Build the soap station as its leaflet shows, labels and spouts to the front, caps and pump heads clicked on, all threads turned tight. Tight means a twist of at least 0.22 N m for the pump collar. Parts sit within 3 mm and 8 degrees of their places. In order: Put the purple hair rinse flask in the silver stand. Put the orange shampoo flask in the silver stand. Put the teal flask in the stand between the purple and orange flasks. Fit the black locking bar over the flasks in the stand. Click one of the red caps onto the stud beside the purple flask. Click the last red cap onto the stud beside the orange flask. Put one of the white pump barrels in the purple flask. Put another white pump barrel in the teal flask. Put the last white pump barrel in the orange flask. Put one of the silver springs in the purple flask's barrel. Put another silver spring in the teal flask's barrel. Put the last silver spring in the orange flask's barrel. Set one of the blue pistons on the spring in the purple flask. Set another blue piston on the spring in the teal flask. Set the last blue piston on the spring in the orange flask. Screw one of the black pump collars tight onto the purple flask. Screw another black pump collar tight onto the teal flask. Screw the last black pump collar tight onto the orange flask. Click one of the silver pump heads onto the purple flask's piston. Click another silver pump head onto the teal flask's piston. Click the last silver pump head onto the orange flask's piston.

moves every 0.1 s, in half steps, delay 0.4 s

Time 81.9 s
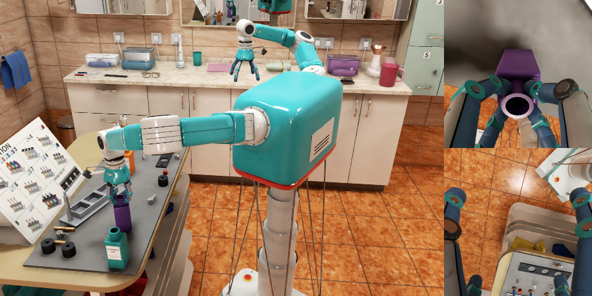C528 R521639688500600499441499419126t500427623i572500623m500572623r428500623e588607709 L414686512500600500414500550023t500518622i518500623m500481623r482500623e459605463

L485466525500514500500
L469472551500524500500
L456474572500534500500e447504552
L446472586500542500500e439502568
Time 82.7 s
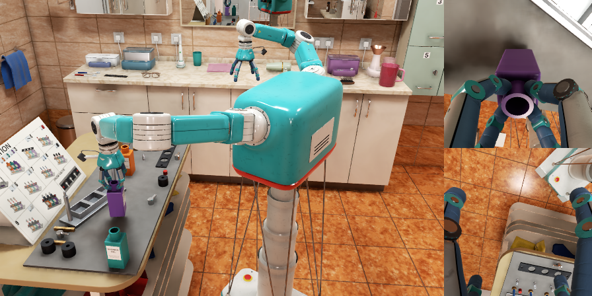C528 R521639688500600499441499419126t500427623i572500623m500572623r428500623e588607709 L406678525500600500426500567023t500518622i518500623m500481623r482500623e452606469

L455476578500538500500
L464486560498530501500
L479504535500518503500
L493520511501508502500
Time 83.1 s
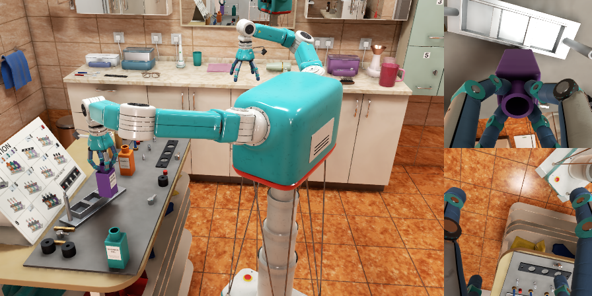C528 R521639688500600499441499419126t500427623i572500623m500572623r428500623e588607709 L393672545500600500452500588023t500518622i518500623m500481623r482500623e439607487

L499518498
hold
hold
hold
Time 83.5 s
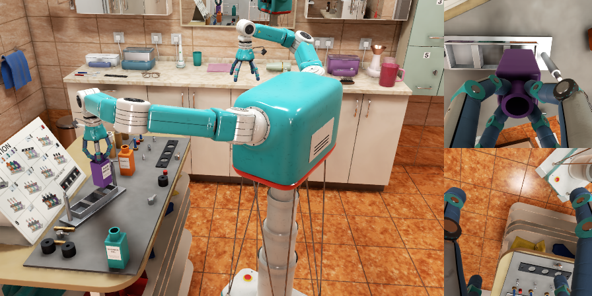C528 R521639688500600499441499419126t500427623i572500623m500572623r428500623e588607709 L386672556500600500470500595023t500518622i518500623m500481623r482500623e433609502

L502482499500498500500
L500470497500494500500
L498472491500472500500
L493482482500448500500
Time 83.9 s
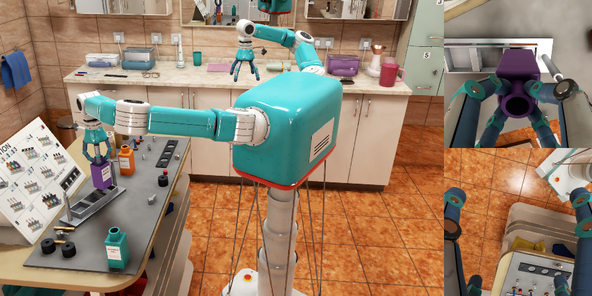C528 R521639688500600499441499419126t500427623i572500623m500572623r428500623e588607709 L386673556500600500471500596023t500518622i518500623m500481623r482500623e433611502

L490492475500426500500
L487496472500410500500e504492492
L486498470498402501500e503490495
L486496470500400503500t500479487i468499477r532499477
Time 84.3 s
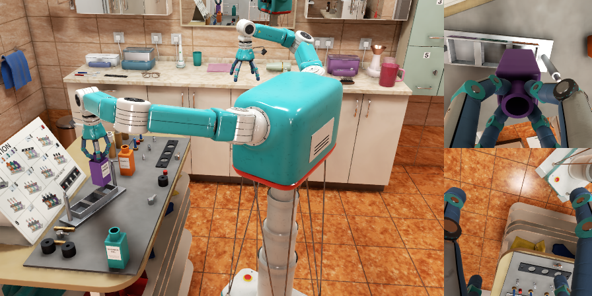C528 R521639688500600499441499419126t500427623i572500623m500572623r428500623e588607709 L385669555500600500457500590023t500518622i518500623m500481623r482500623e433609502

L486496467500398503500i468499477r532499477
L485496466500398500500i468499477r532499477
L485496469500396500500i468499477r532499477
L486498470500396500500i468499477r532499477
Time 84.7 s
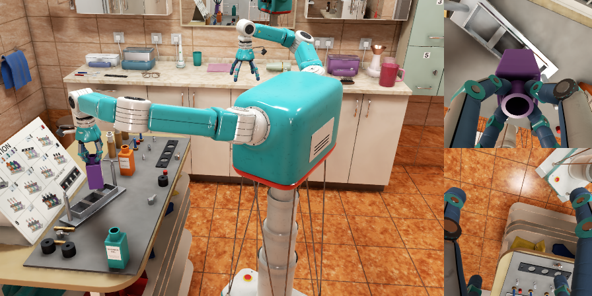C528 R521639688500600499441499419126t500427623i572500623m500572623r428500623e588607709 L382669549500600500410500543023t500518622i518500623m500481623r482500623e434608500

L486496470500398503500i468499477r532499477
L486496467500398503500i468499477r532499477e503492495
L485496469500400500500i468499477r532499477
L486496470500400500500i468499477r532499477
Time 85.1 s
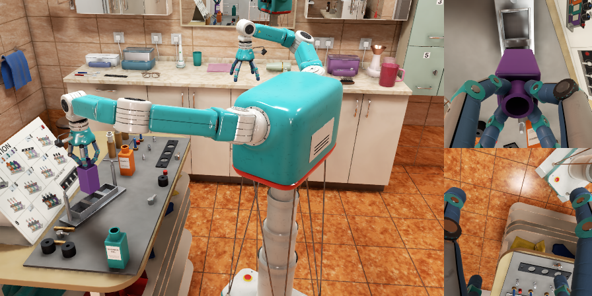C528 R521639688500600499441499419126t500427623i572500623m500572623r428500623e588607709 L379669542500600500405500468023t500518622i518500623m500481623r482500623e435608498

L486496470500400500500i468498477r532499477
L486496470501404502500i468498477r532498477
L490502475498418501500i468498477r532498477
L492506481498436501500i468498477r532498477
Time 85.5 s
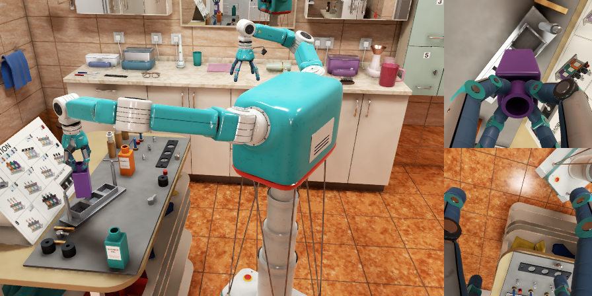C528 R522639688500600499441499419126t500427623i572500623m500572623r428500623e588607709 L375669535500600500454500411023t500518622i518500623m500481623r482500623e436607497

L495514488500462500500i468498477r532498477
L499522493i468498477r532498477
L502516499i468498477r532498477
L503504500500500500500i468498477r532498477
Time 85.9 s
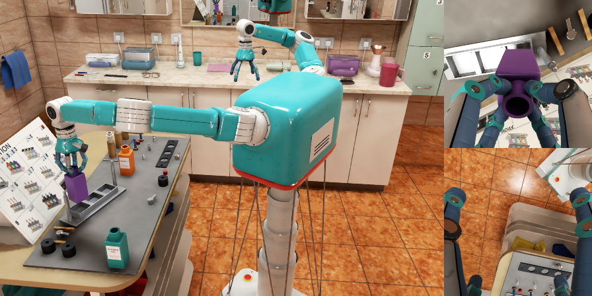C528 R521639688500600499441499419126t500427623i572500623m500572623r428500623e588607709 L372670529500600500519500402023t500518622i518500623m500481623r482500623e436607496

Li468498477r532498477
Li468498477r532498477
L502496499501500502500i468498477r532498477
L503502500i468498477r532498477
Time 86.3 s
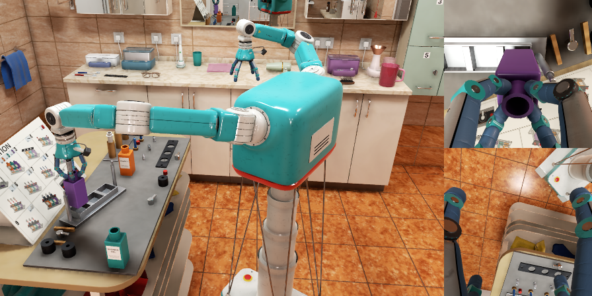C528 R521639688500600499441499419126t500427623i572500623m500572623r428500623e588607709 L372673528500600500530500404023t500518622i518500623m500481623r482500623e435609496

L504508499503500500500i468498477r532498477
L504512499i468498477r532498477
L502516499i468498477r532498477
L503522500i468498477r532498477
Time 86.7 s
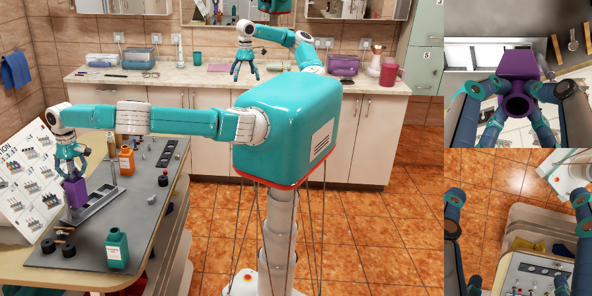C528 R521639688500600499441499419126t500427623i572500623m500572623r428500623e588607709 L372674529500600500530500405023t500518622i518500623m500481623r482500623e435609496

L503524500i468498477r532498477
L502526499i468498477r532498477
L502526499i468498477r532498477
L502514499i468498477r532498477
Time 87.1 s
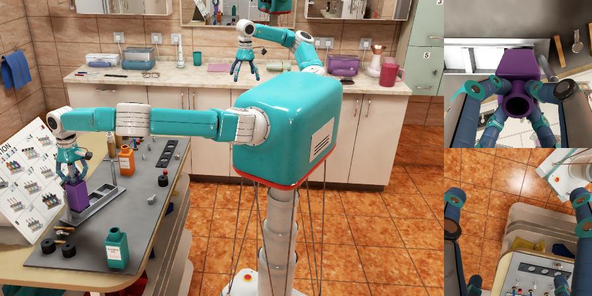C528 R521639688500600499441499419126t500427623i572500623m500572623r428500623e588607709 L372677529500600501530501405023t500518622i518500623m500481623r482500623e435610495

L502502499i468498477r532498477
Li468498477r532498477
Li468498477r532498477
Lt500484491i474498484m500527484r526498484
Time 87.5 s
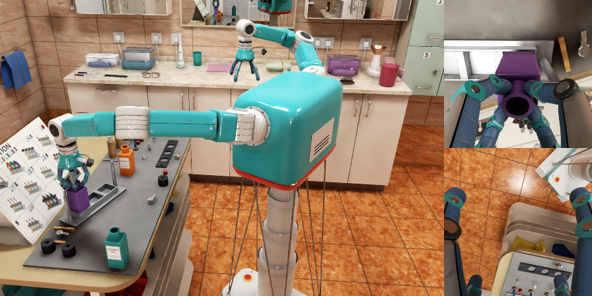C528 R521639688500600499441499419126t500427623i572500623m500572623r428500623e588607709 L372683529500600501530501405023t500518622i518500623m500481623r482500623e435612496

Lt500494498i490499496m500510496r510499496
Lt500501500i501500500m500499500r499500500
Lt500502500i502500500m500498500r498500500
Lt500503500i503500500m500497500r497500500
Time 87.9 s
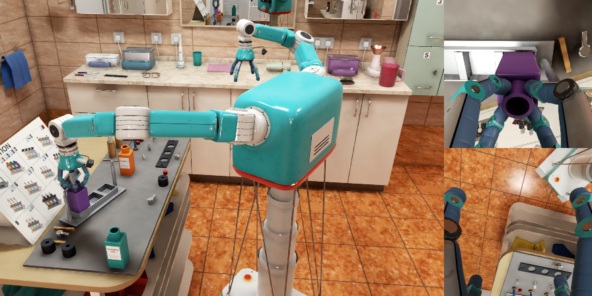C528 R521639688500600499441499419126t500427623i572500623m500572623r428500623e588607709 L372683529500600501530501405023t500518622i518500623m500481623r482500623e435613496

Lt500503500i503500500m500496500r497500500
Lt500507500i508500500m500493500r492500500
Li506500500r494500500
hold
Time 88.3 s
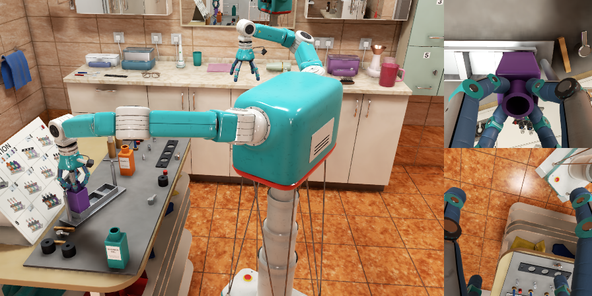C528 R521639688500600499441499419126t500427623i572500623m500572623r428500623e588607709 L372683529500600501530501405028t500521623i521500623m500479623r479500623e435613496

hold
L502494499
L502482499
L501466502500502500500
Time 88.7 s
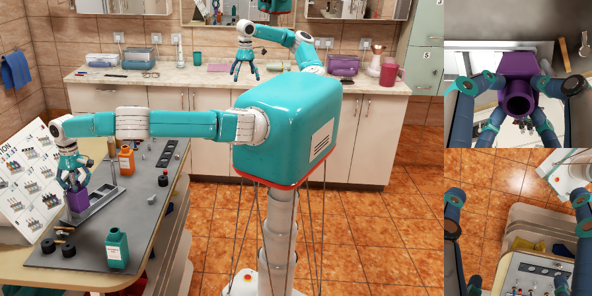C528 R521639688500600499441499419126t500427623i572500623m500572623r428500623e588607709 L372683529500600501530501405041t500527623i527500623m500473623r473500623e435613496

L505446512500506500500
L512436527500514500500e504470507
L524456561500532500500e500476518
L536484592500548500500e493488532
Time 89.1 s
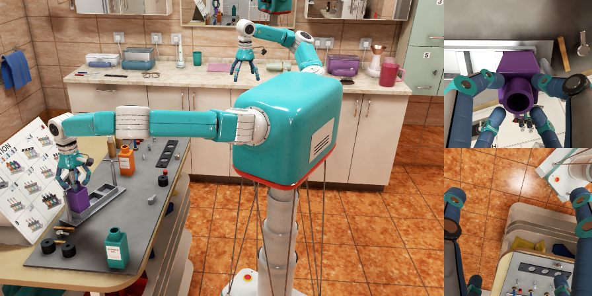C528 R521639688500600499441499419126t500427623i572500623m500572623r428500623e588607709 L372681529500600501530501405043t500528623i528500623m500472623r472500623e435612496

L542500608500556500500e489496543
L540504609500558500500
R502496499 L542504608500556500500
L543504607500556500500
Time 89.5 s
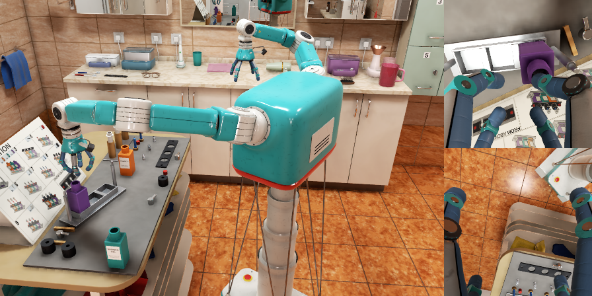C528 R522639688500600499441499419126t500427623i572500623m500572623r428500623e588607709 L376672538500600501512501401043t500528623i528500623m500472623r472500623e435607497

L542506608500556500500
L541504606498556501500
L542504608498556501500
L541504604500554500500
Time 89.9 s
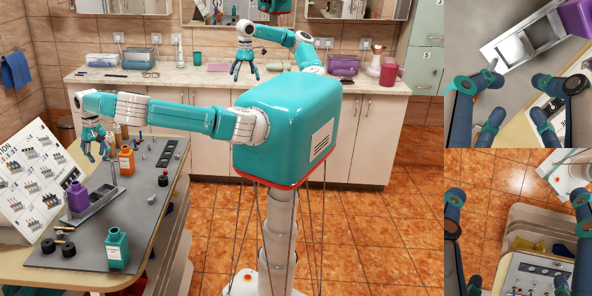C528 R521639688500600499441499419126t500427623i572500623m500572623r428500623e588607709 L385673562501600501470501405043t500528623i528500623m500472623r472500623e433607508

L539506595502550499500
L532510577502540499500
L519518542501524502500
L509526514
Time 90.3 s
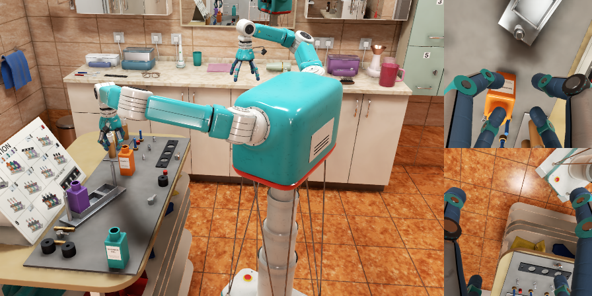C528 R521639688500600499441499419126t500427623i572500623m500572623r428500623e588607709 L393675586500600499433500426043t500528623i528500623m500472623r472500623e431609524

L503518500
L502504499500500500500
hold
hold
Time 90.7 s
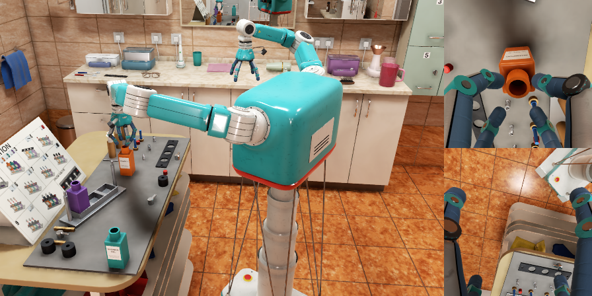C528 R521639688500600499441499419126t500427623i572500623m500572623r428500623e588607709 L398678600500600500417500445043t500528623i528500623m500472623r472500623e432612537

hold
hold
hold
L502496499
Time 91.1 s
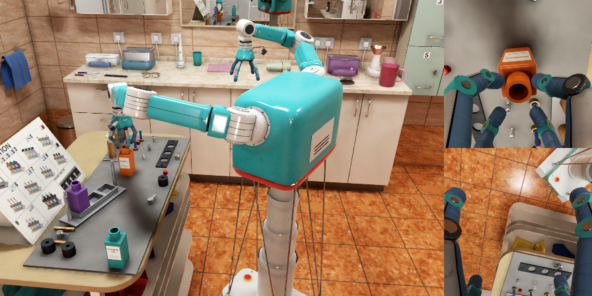C528 R521639688500600499441499419126t500427623i572500623m500572623r428500623e588607709 L398680600500600500417500445043t500528623i528500623m500472623r472500623e432614537

hold
hold
L502504499500490500500
L501512502500482500500
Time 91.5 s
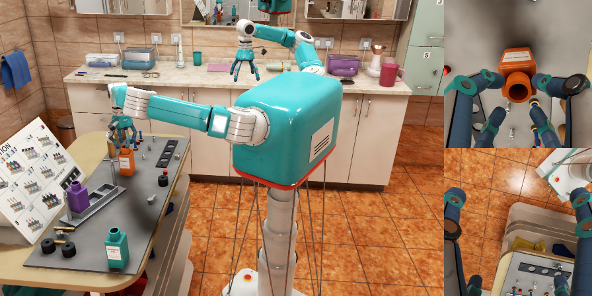C528 R521639688500600499441499419126t500427623i572500623m500572623r428500623e588607709 L398680600500600500417500445043t500528623i528500623m500472623r472500623e432614537

L501520502500488500500
L502526499t500497500i496500500m500504500r504500500
L502518499t500496500i495500500m500505500r505500500
Li495500500m500505500r505500500
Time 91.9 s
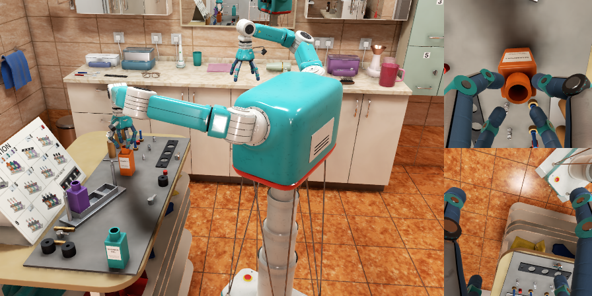C528 R521639688500600499441499419126t500427623i572500623m500572623r428500623e588607709 L398681600500600500419500441043t500528623i528500623m500472623r472500623e432614537

Lt500496500i495500500m500505500r505500500
Lt500496500i495500500m500505500r505500500
Lt500496501i495500500m500505500r505500500
Lt500496501i495500500m500505500r505500500
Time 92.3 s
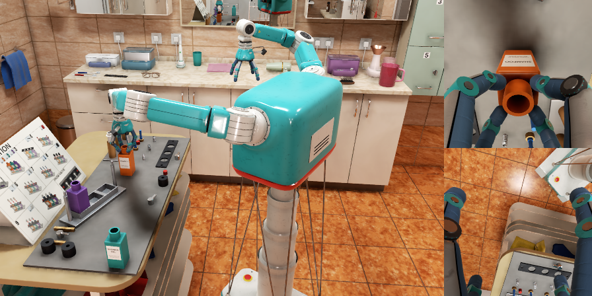C528 R521639688500600499441499419126t500427623i572500623m500572623r428500623e588607709 L398686600500600500422500438037t500525623i525500623m500475623r475500623e431616538

Lt500495500i499500500m500501500r501500500
Lt500495497i491500496m500509496r509500496
L502496499t500486492i478500488m500522488r522500488
L502484499t500479486i468500478m500532478r533500478
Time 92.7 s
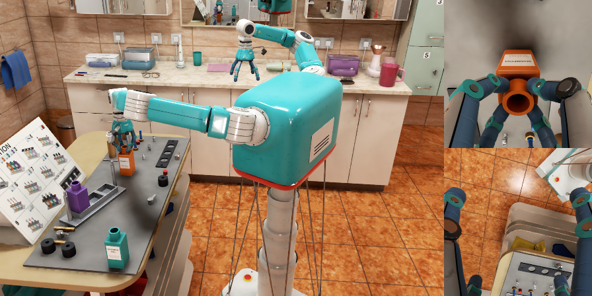C528 R521639688500600499441499419126t500427623i572500623m500572623r428500623e588607709 L398685600500600500421500438028t500521623i520500624m500479624r479500624e431616538

L500466497t500477486i467500477m500533477r534500477
L501444494500506500500r533500477
L498430488500514500500
L495416475500532500500e504456476
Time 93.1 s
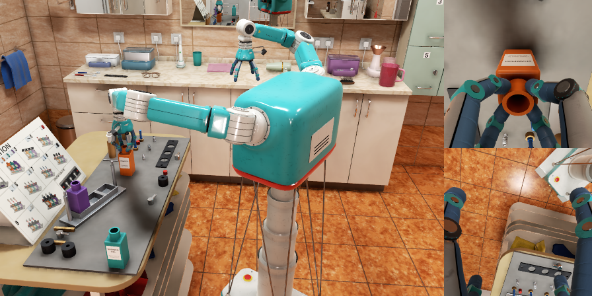C528 R521639688500600499441499419126t500427623i572500623m500572623r428500623e588607709 L398685600500600500421500438025t500519623i519500623m500481623r481500623e431616538

L493406459500552500500e504452463
L486408442500574500500
L483416429500590497500
L481422423500600497500
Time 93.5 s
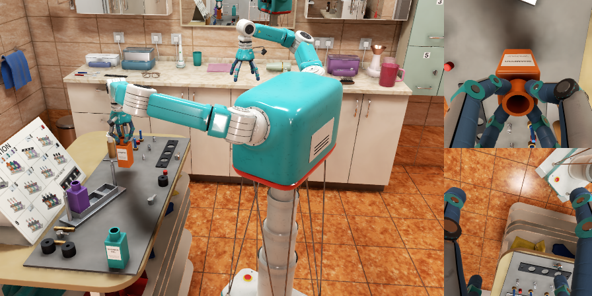C528 R521639688500600499441499419126t500427623i572500623m500572623r428500623e588607709 L398673598500600500417500445023t500518622i518500622m500481622r481500623e432611536

L481424420500606500500
L481424420500610500500
L481430420499608498500
L480454418499606498500
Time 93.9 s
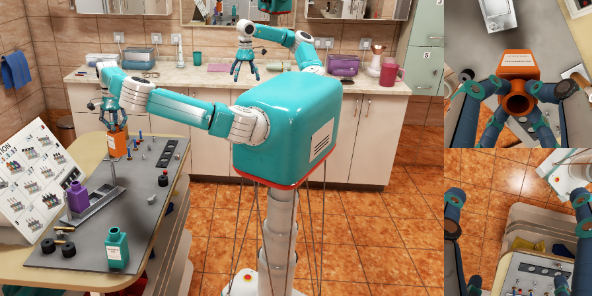C528 R521639688500600499441499419126t500427623i572500623m500572623r428500623e588607709 L394654585500600500400500500023t500518622i518500622m500481622r481500623e433603526

L482486424500600500500
L487538446500572500500
L494582471500538500500e496526470
L500602490500516500500
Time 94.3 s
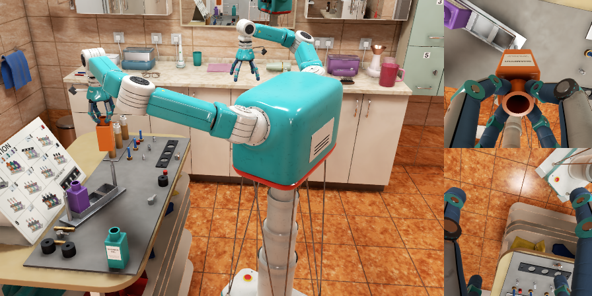C528 R521639688500600499441499419126t500427623i572500623m500572623r428500623e588607709 L390639568500600500431500573023t500518622i518500622m500481622r481500623e434599514

L502602496
L502590499
L502574499
L502552499
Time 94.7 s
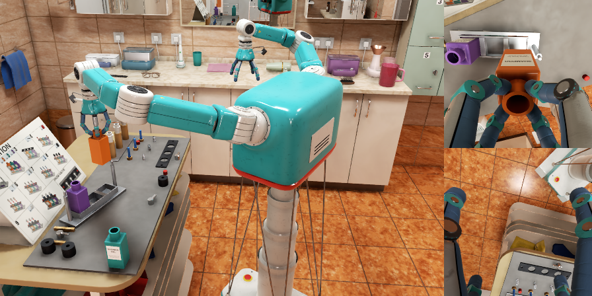C528 R521639688500600499441499419126t500427623i572500623m500572623r428500623e588607709 L388651558500600500470500595023t500518622i518500622m500481622r481500623e435602504

L503536500
L503516500
hold
L502496499
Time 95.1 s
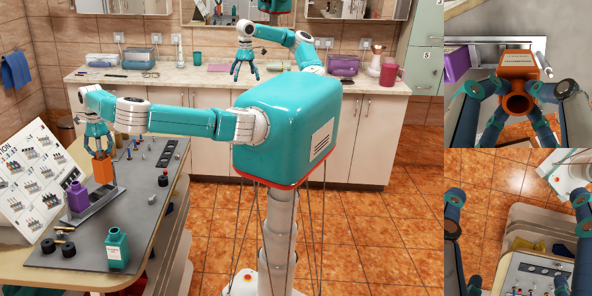C528 R521639688500600499441499419126t500427623i572500623m500572623r428500623e588607709 L387670558500600500471500596023t500518622i518500622m500481622r481500623e433609502

hold
L502498499
L502504499
L502508499
L502508499
L502508499
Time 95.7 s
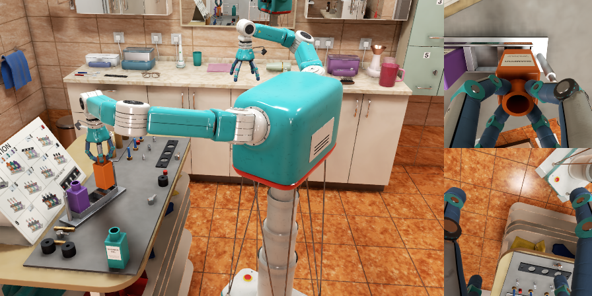C528 R521639688500600499441499419126t500427623i572500623m500572623r428500623e588607709 L388674558500600500470500596023t500518622i518500622m500481622r481500623e433611502

L502514499
L502524499
L502526499
L502524499
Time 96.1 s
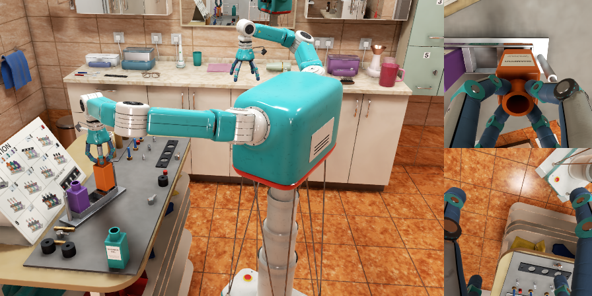C528 R521639688500600499441499419126t500427623i572500623m500572623r428500623e588607709 L388675558500600500470500596023t500518622i518500622m500481622r481500623e433612502

L502514499
hold
hold
Lt500483491i474499485m500526485r526499484
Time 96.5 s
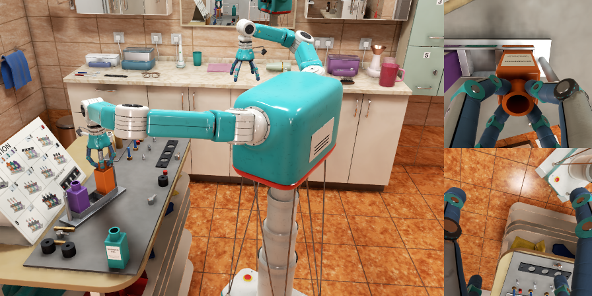C528 R521639688500600499441499419126t500427623i572500623m500572623r428500623e588607709 L388681558500600500470500596023t500518622i518500622m500481622r481500623e432614503

Lt500494497i490500496m500510496r510500496
Lt500501500i501500500m500499500r499500500
Lt500502500i502500500m500498500r498500500
Lt500503500i503500500m500497500r497500500
Lt500504500i503500500m500497500r497500500
Lt500507500i507500500m500493500r492500500
Lr494500500
hold
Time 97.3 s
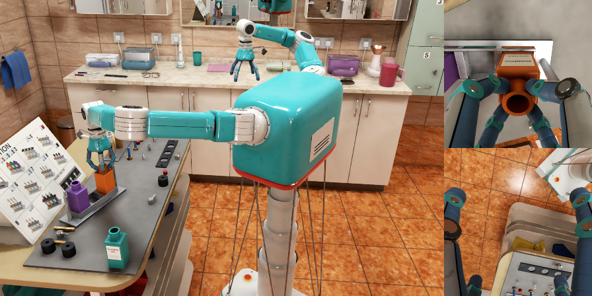C528 R521639688500600499441499419126t500427623i572500623m500572623r428500623e588607709 L388683558500600500470500596028t500520623i520500623m500479623r479500623e432615503

hold
L502496499t500500501
L502482499
L502464496
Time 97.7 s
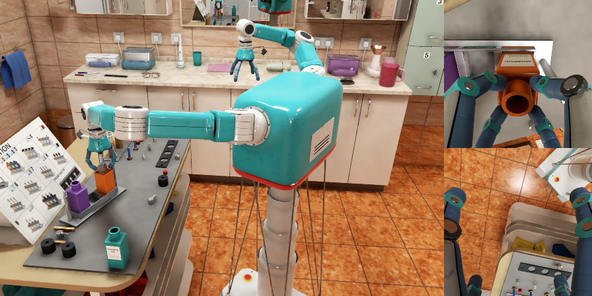C528 R521639688500600499441499419126t500427623i572500623m500572623r428500623e588607709 L388683558500600500470500596039t500527623i526500623m500474623r474500623e432615503

L508446481500498500500
L517440458500494500500
L527456426500490500500
L537482400500488500500
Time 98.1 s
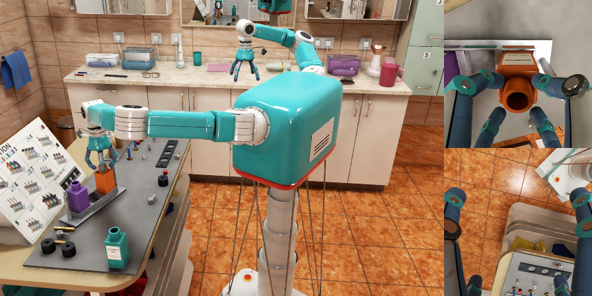C528 R521639688500600499441499419126t500427623i572500623m500572623r428500623e588607709 L388680558500600500470500596043t500528623i528500623m500472623r472500623e432615503

L540498387500486500500
L540502387500486500500
L540502387499486498500
L541502389499486498500
